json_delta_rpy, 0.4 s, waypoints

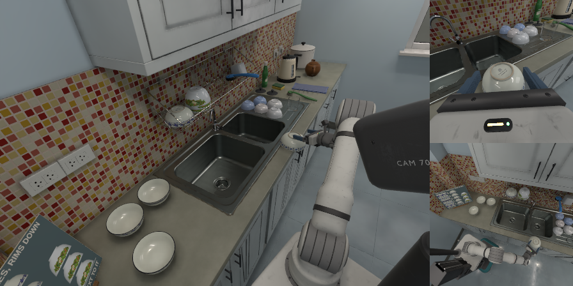R 443 -592 914, 92 -24 -31, -26 -96 -2, 96. Base. Camera -4 398 1630, 63 -50 -59, -67 -74 -8

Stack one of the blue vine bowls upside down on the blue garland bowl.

{"arm": {"position": {"x": 47.8, "y": -11.6, "z": -28.6}, "rotation": {"roll": -0.2, "pitch": 0.0, "yaw": -0.1}}, "base": {"forward": 0.3, "left": 0.0, "turn_left": 0.0}}
